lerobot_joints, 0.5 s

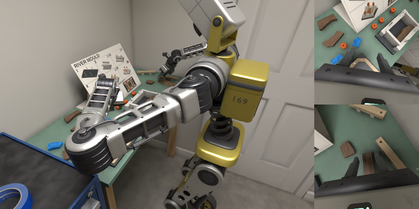R joints 58 80 -79 108 -130 51 56, 468 -417 46, 52 -12 -84, -22 -98 0, 46. L joints 72 66 -79 126 -105 54 10, 427 156 135, 38 -45 -81, -77 -64 0, 65. Torso joints 454. Base. Camera -71 671 614, 39 -74 -55, -88 -48 2
{"right_j1.pos": 58.0, "right_j2.pos": 79.8, "right_j3.pos": -78.8, "right_j4.pos": 108.5, "right_j5.pos": -129.9, "right_j6.pos": 51.3, "right_j7.pos": 56.4, "right_grip.pos": 42, "left_j1.pos": 71.9, "left_j2.pos": 66.2, "left_j3.pos": -79.0, "left_j4.pos": 125.7, "left_j5.pos": -105.2, "left_j6.pos": 54.0, "left_j7.pos": 10.5, "left_grip.pos": 59, "t1.pos": 453.9, "forward.pos": 0.0, "left.pos": 0.0, "turn_left.pos": 0.0}

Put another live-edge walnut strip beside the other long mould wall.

{"right_j1.pos": 56.8, "right_j2.pos": 79.3, "right_j3.pos": -79.3, "right_j4.pos": 107.7, "right_j5.pos": -131.3, "right_j6.pos": 49.9, "right_j7.pos": 57.3, "right_grip.pos": 39, "left_j1.pos": 72.0, "left_j2.pos": 66.2, "left_j3.pos": -79.0, "left_j4.pos": 125.7, "left_j5.pos": -105.2, "left_j6.pos": 54.0, "left_j7.pos": 10.5, "left_grip.pos": 59, "t1.pos": 453.9, "forward.pos": 0.0, "left.pos": 0.0, "turn_left.pos": 0.0}
